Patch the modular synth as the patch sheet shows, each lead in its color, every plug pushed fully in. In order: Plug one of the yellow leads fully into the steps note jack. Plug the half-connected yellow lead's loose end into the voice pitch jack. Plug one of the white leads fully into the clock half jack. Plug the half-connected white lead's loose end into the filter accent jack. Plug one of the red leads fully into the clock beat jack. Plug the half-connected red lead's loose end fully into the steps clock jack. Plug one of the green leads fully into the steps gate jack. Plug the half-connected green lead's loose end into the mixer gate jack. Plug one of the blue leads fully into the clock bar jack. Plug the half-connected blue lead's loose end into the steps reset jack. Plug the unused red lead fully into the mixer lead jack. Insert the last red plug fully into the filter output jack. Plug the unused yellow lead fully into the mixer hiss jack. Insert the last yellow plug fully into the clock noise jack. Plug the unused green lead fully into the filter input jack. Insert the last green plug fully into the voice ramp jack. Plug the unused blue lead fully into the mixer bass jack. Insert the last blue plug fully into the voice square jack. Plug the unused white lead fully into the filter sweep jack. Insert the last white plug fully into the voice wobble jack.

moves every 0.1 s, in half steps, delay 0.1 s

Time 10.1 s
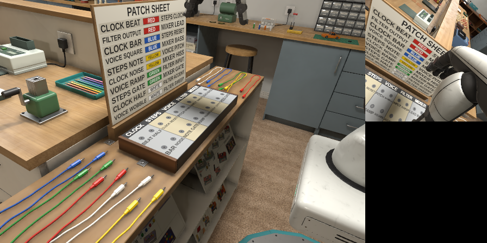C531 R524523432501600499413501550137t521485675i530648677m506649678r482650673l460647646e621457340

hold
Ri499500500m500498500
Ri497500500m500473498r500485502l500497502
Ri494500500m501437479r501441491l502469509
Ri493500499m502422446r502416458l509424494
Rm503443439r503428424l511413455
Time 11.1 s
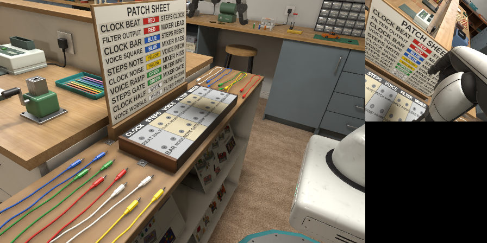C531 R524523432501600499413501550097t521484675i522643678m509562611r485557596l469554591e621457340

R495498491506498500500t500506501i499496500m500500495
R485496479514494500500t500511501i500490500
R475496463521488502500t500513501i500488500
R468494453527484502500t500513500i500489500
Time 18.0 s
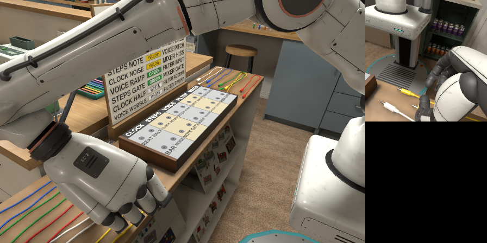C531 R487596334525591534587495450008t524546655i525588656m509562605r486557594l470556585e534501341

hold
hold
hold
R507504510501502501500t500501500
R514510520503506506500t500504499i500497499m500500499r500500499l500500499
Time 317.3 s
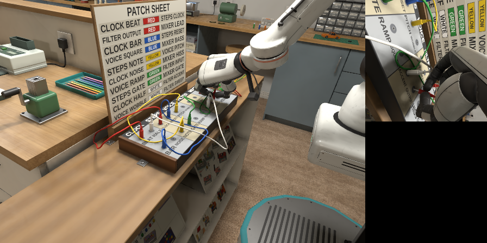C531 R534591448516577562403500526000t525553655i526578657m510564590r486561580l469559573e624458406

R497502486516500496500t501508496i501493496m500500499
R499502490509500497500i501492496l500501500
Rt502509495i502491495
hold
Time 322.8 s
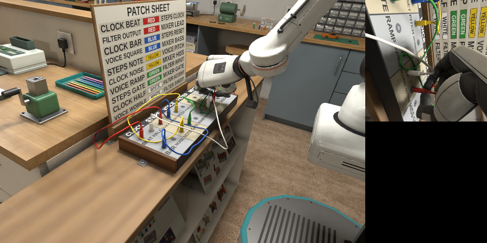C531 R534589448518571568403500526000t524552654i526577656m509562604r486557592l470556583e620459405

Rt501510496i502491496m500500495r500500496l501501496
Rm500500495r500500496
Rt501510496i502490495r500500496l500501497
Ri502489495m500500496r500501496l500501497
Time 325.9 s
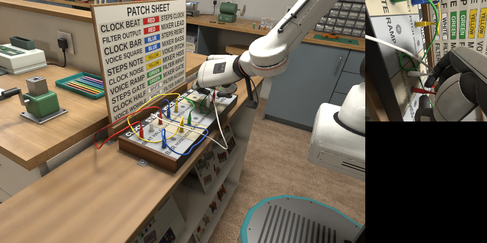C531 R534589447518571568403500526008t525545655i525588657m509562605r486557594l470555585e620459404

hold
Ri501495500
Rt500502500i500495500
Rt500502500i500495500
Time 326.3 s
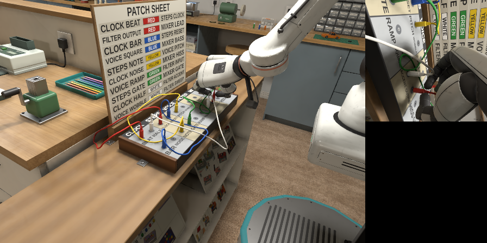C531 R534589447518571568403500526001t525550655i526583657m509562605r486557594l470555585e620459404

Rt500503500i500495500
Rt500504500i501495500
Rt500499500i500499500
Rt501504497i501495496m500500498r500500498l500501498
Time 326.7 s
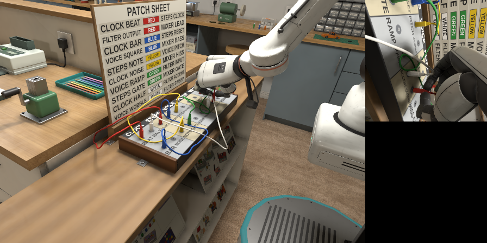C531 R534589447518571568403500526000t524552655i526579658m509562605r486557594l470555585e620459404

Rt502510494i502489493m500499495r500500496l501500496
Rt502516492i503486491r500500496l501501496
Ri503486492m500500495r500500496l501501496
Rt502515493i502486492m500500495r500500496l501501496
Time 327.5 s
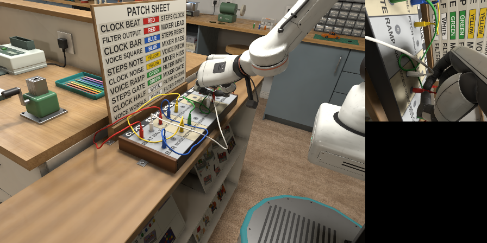C531 R534589447518571568403499526000t524554654i530577656m509561595r487557585l470557577e620459405

R507506499t502518491i498483490m500500496r499501496l500501497
R510506499
R507508499i501482490m500502498r500502498l500501498
R504510499
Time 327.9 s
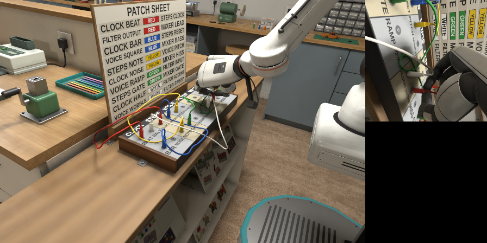C531 R534589447517571568403499526000t522555654i526577656m509561591r486558581l469559573e620459404

R506514500
R507518502m500501499r499502499
R507520502
R507522502
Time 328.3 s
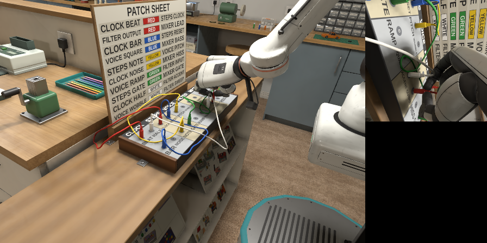C531 R534590447517571568403499526000t521555654i527577656m509564590r486560580l469559573e619459404

hold
hold
hold
R507508502i503483491
R507502502t505511494i502489494m500500503r500499502l501499502
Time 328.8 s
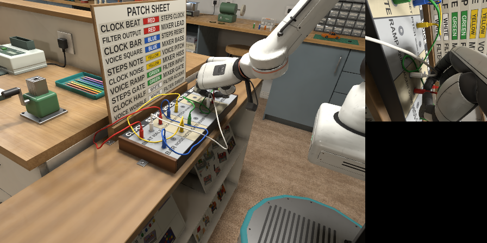C531 R534591447517571568403499526000t521555654i527577656m509564589r485560580l469559572e618459404

R507502502t504500498i500501498m500499508r500499505l502497508
Rt503492500i498509500m500496512r500499509l501498506
Rt502490502i498511501m500499507r500498506l501498509
Rt501490502i498510502m500500503r500499503
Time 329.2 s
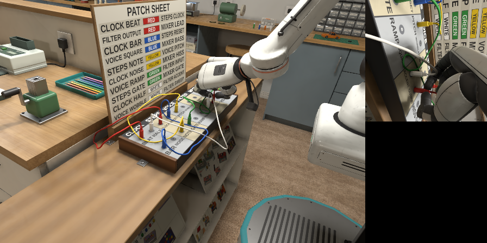C531 R535591447518571568403500526003t524549654i525585656m509561600r486559588l470557580e619459404

Rt500496501i499504501m500500503r500500503l501498504
Rt500500499i500500499m500499505r500500503l500500502
R500496500i500498499m500500503r500500503l500500501
R500484492500498503500m500501503r500500503
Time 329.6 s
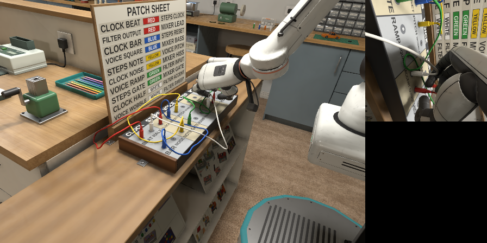C531 R535591447518571568403500526009t524545655i525589656m509561603r486558591l470555584e619459404

R499466482500496508500i500499500r500499502
R499448479498494513500r500499502
R500436486497496517500
R498426507490498521500
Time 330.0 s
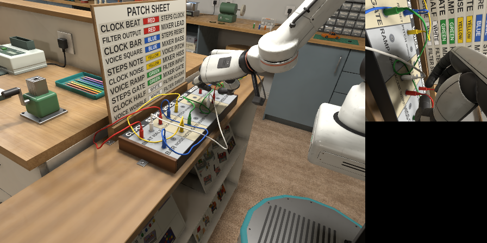C531 R534582443510572568403493522008t524545654i525588656m509561605r486557594l470556584e626457404

R494426531481502524500
R496450559476506521500
R501474576470506518500
R517490584467508515500
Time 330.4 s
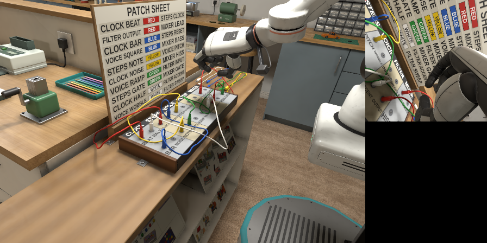C531 R532570453498584554406481528008t524546654i525588656m509562605r486557594l470556584e647455406

R532498586467508515500
R545506582469510514500
R556508579470512512500
R562504576471514514500
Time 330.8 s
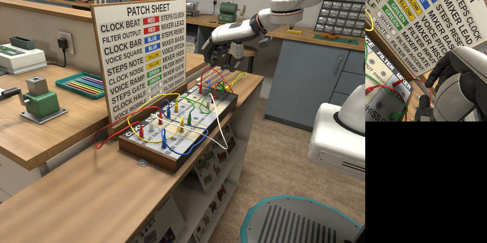C531 R541572470493595531410480540008t524546654i525588656m509562605r486557594l470556584e652456402

R566502572471516514500
R561508563473512512500
R550518555471510511500
R536524549467506509500
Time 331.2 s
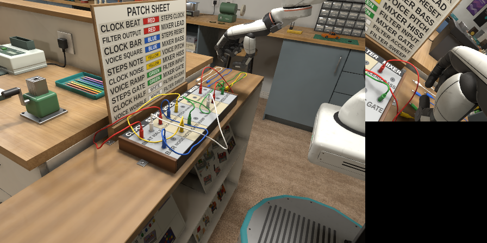C531 R552573481485598512416481550008t524546654i525588656m509562605r486557594l470556584e651456400

R525530543466502511500
R518534539466500511500
R515536536466498511500
R511550529469498508500
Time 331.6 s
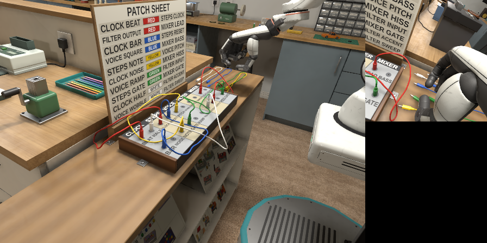C531 R557580489477596485418489555008t524546654i525588656m509562605r486557594l470556584e640456413

R508570523472498502500
R504570513479500498500
R500554506487500498500
R500530500496500499500
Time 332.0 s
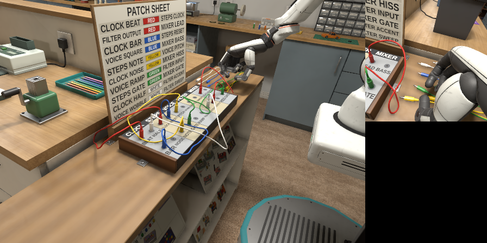C531 R558594492476591466417499556008t524546654i525588656m509562605r486557594l470556584e632461434

R500510500499502499500
R501498499
hold
hold
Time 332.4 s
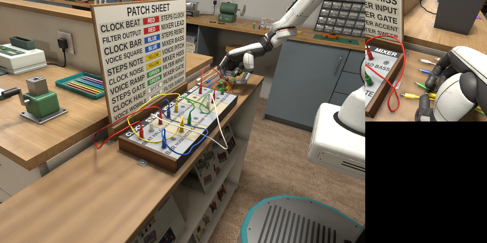C531 R558596492476590465417500556008t524546654i525588656m509562605r486557594l470556584e630462438

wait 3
R499498499
hold
hold
R501500499
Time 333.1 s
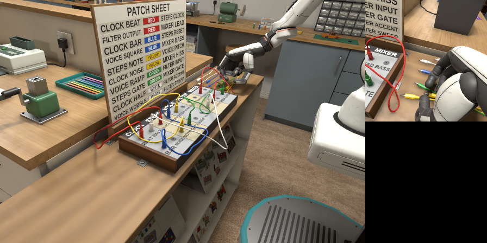C531 R557596492476591465417500556008t524546654i525588656m509562605r486557594l470556584e630462438

R500502497501498501500
R497506491504492504500
R493508487505488509500
R490510487507486510500
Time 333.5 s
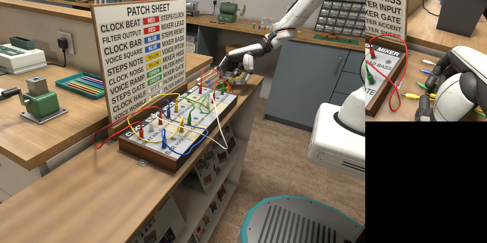C531 R556597490475591466414496552008t524546654i525588656m509562605r486557594l470556584e630463439

R490512487508486511500
R490512484508486514500
R492514486507488513500
R493520490503490509500
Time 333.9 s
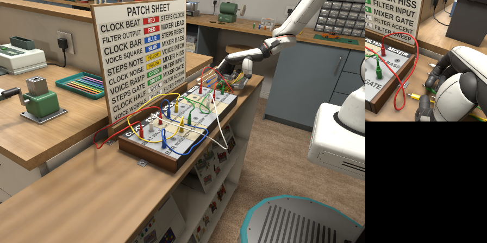C531 R554600488471590469411486542008t524546654i525588656m509562605r486557594l470556584e629464442

R495526491
R496528493
R499522496497502500500
R500510497
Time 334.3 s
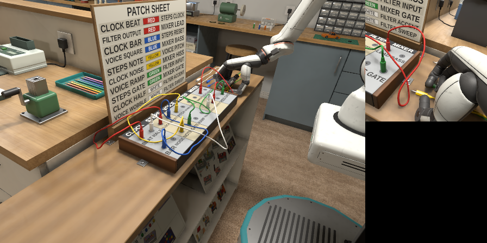C531 R553606486470590468410484540008t524546654i525588656m509562605r486557594l470556584e626467448

hold
Rt499500501
hold
Rt499503501i500496500
Rt500504501i501495500
hold
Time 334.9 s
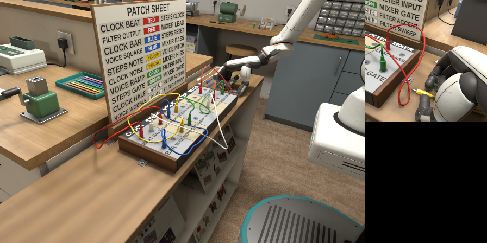C531 R553606486470590467410485540005t525548654i525586657m509562605r486557594l470556584e626468449

Rt500503500i501495500
Ri500495500
Rt499502500i500495500
Rt499502501i500495500
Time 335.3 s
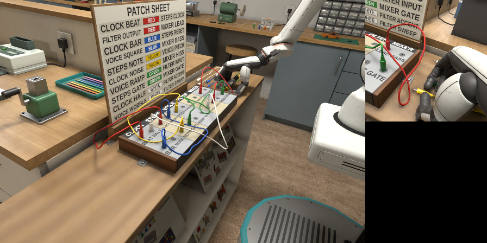C531 R553606486470590467410485540000t525552654i526580657m509562605r486557594l470556584e626468449

Rt499503501i500495500
Rt499499501i500498500
Rt500501499i501498498m500500499r500500499
Rt500503498i501497497m500500496r500500496l501500496
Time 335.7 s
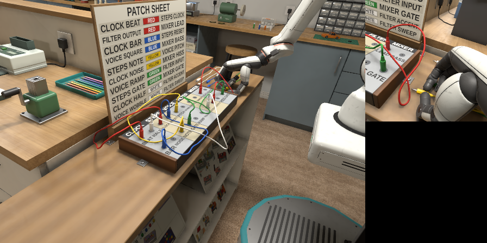C531 R553606486470590467410485540000t525552655i526578657m509562605r486557594l470556584e626468448

Rt500503498m500499495
R500498500t500504499i500496499m500500495r500500496l501501496
R500494500m500500495r500500496l501501496
R500488500t500503499i500497499m500500495r500500496
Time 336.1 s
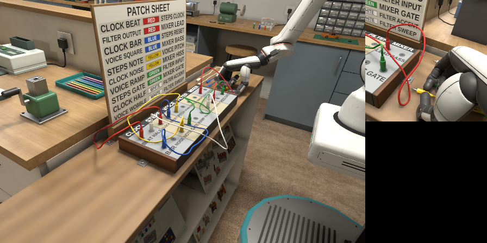C531 R553606486470590467410485540000t525552655i526578657m509561600r486557589l470556580e626468449

R501482499m500500496r500501496l500501497
R503480500m500501498r500502498
R503478506m500501500
R504478507i500498499l500500501
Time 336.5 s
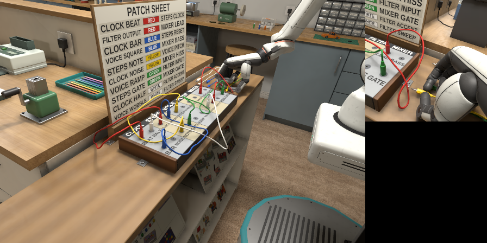C531 R553602487470590467410484540000t525552655i526577657m509562595r486558585l470557577e627467446

R505478509
R504484507
R501492504
hold
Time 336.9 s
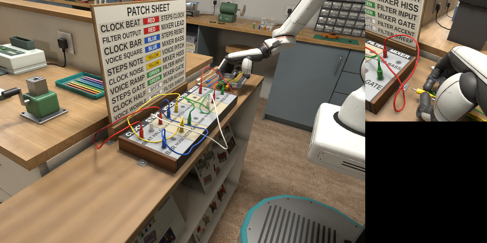C531 R554599488470590467410484540000t525552655i526578657m510562595r486559585l469557578e628465444

hold
R506476506507502502500
R511448514513506502500t500504498i500497498l501500500
R517424520518508502500t501505497i501495497m500501498r499501498l501501498
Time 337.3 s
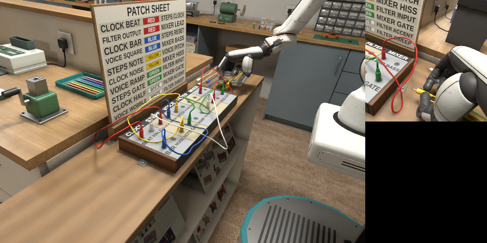C531 R554595490469590471411482541000t525552655i526578657m510562595r486559585l469557578e629464442

R517414523523508500500t501506497i501494497m500501496r499501497l501501497
R514412514528510498500t501507497r500501496
R506422500531510492500t501508496i502493496m500501496r500501497l500501497
R491442479531510486500t501509496i502492496r500501497
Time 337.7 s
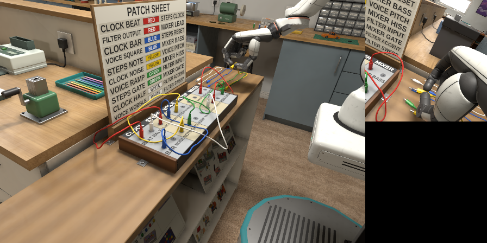C531 R557577495468594491414475544000t525552655i526578657m510563592r486559582l469558575e637457424

R481462463530508482500t501510495r499502498l500501498
R477474450532506481500
R476476446532504481500i501491495
R476476443531502484500
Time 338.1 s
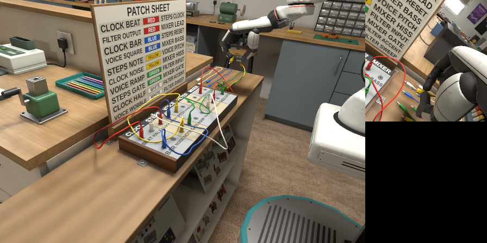C531 R554570488481597515413476543000t525553655i527578657m510564590r485561580l469560573e646456403

R476474446531502486500
R477476444530502488500
R477476447529500489500
R477482450527500491500
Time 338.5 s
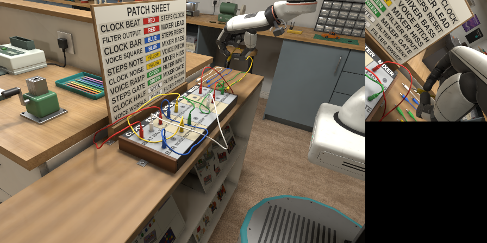C531 R549564477492592538411476539000t525553655i526578657m510564590r485561580l469560573e659457396

R477488450526502489500
R476494449526502486500
R477502453524502485500
R480516459520504483500
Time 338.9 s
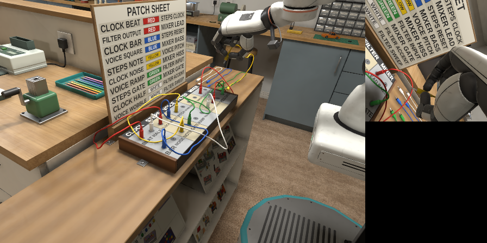C531 R544561467500582557409476535000t525553655i526578657m510564590r485561580l469560573e662458401

R482528467516504485500
R488540481510502485500
R495550491505500482500
R496552499500500483500
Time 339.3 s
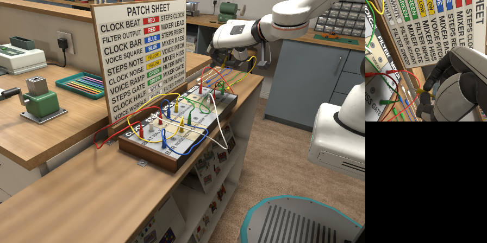C531 R542569461512574566407485534000t525553655i526578657m510564590r485561580l469560573e645455407

R497550500499500487500
R500552500499498487500t501509496i501493497m500500499r500500499
R500550500499498487500t501510495i501492496
R499546501497500489500t501509496
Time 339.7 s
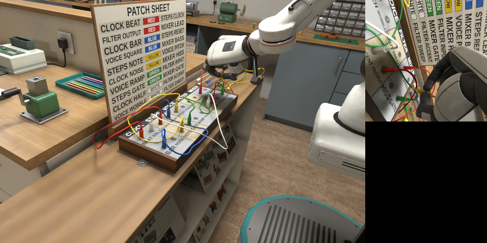C531 R541579461519573566406494534000t525553655i526578657m510564589r485561580l469560572e635456407

R499540501499500490500t501508496i501493497
R500522500t500506497
Rt500505498i501494497
R503498500i501495497
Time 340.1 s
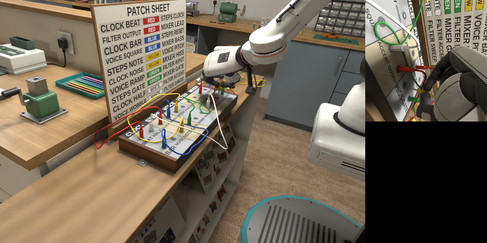C531 R541586461524571566406500534000t525552655i526577657m510564589r486561579l469560572e626457408

Rm500500501
Rr500500501
hold
hold
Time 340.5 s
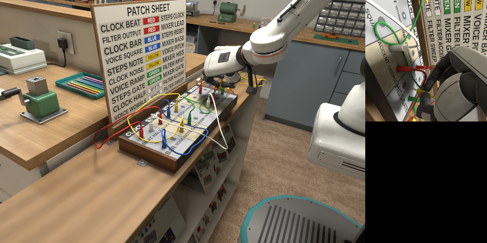C531 R541586461523572566406500534000t525552655i526577657m510564589r486561580l469560572e626457408

hold
hold
hold
hold
hold
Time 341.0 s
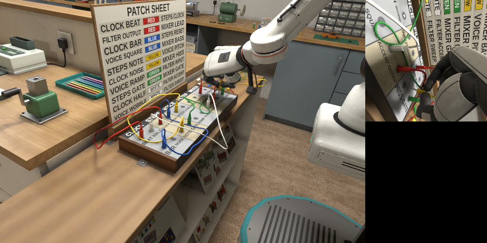C531 R541586461523572566406500534000t525552655i526577657m510564590r486561580l469560572e626457408

hold
hold
R501508501
R501518501
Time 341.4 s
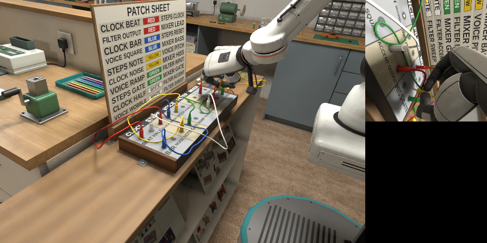C531 R541586461523572566406499534000t525552655i526577657m510564590r486561580l469560572e625457408

R501520501
R501516499
hold
R503502500i501494498l501499501
